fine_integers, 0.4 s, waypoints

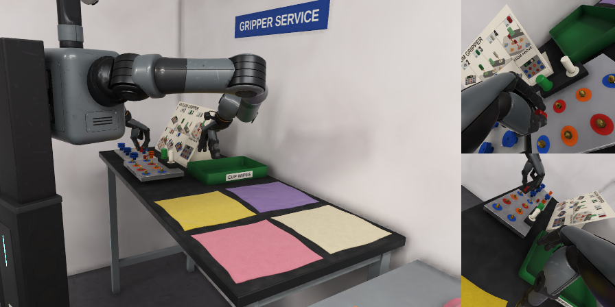R 488 -136 147, -1 1 -100, 34 94 1, 96, tips 17 -13 122, 29 106 123, 6 107 125, -18 107 121. L 452 226 111, 6 2 -100, -98 17 -6, 5, tips 16 -36 123, 24 -58 125, 6 -57 124, -13 -42 57. Base. Camera -471 -973 452, 77 59 -24, 62 -79 4
48819,-13581,14738,-5448,-30851,-135,9600,1688,-1272,12193,2906,10597,12349,560,10702,12461,-1797,10683,12107,45229,22568,11095,-19808,23576,-340,510,1639,-3586,12299,2444,-5753,12465,560,-5740,12437,-1345,-4167,5663,0,0,0

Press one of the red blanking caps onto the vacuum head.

48817,-13568,14753,-5450,-30854,-136,9600,1682,-1266,12195,2905,10593,12350,560,10697,12462,-1797,10676,12109,41583,18072,10321,-21101,22319,-327,0,2146,-6801,10767,2347,-3992,11692,560,-4190,11648,-1332,-4171,5654,0,2,0
